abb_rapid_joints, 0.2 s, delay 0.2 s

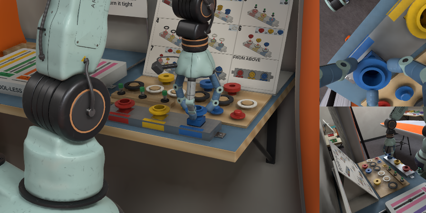R joints -1 3 128 0 38 -27, 332 10 911, 0 0 -100, 88 48 0, 45, tips 0 -31 146, 26 15 146, -27 15 146. Torso joints 212. Camera -546 -739 1431, 65 64 -41, 69 -72 -4
MoveAbsJ [-1.4,3.5,128.3,0.0,37.9,-27.0], vmax, fine, tool0;
g_MoveTo 45.2;
Set_thumb [0.0,-30.8,146.0];
Set_index [25.6,14.9,145.6];
Set_middle [-27.3,15.4,145.8];
Set_torso [212.4];

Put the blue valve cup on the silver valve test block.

MoveAbsJ [-1.4,4.0,128.5,0.0,37.2,-27.0], vmax, fine, tool0;
g_MoveTo 30.7;
Set_thumb [0.0,-22.0,143.2];
Set_index [14.8,8.5,141.9];
Set_middle [-15.3,9.4,141.8];
